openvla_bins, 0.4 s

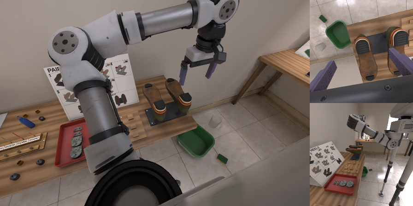R 158 -97 472, -1 64 76, -94 26 -23, 110. Base. Camera 608, 0 -65 -76

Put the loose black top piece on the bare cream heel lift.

done
